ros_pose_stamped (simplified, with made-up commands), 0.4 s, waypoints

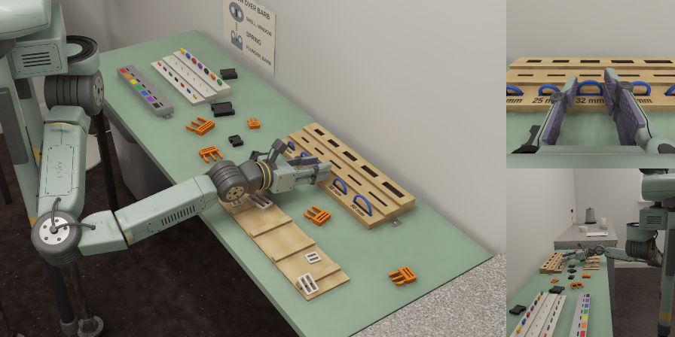R 747 -212 44, 94 28 -21, 29 -96 0, 39. Base. Camera 306 -1285 901, 21 77 -60, 97 -26 0
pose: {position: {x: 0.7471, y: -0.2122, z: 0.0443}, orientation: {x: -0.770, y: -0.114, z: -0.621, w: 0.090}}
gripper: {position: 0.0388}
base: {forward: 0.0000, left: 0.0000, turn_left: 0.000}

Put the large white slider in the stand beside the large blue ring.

pose: {position: {x: 0.7471, y: -0.2121, z: 0.0445}, orientation: {x: -0.770, y: -0.118, z: -0.621, w: 0.093}}
gripper: {position: 0.0489}
base: {forward: -0.0002, left: -0.0001, turn_left: 0.000}
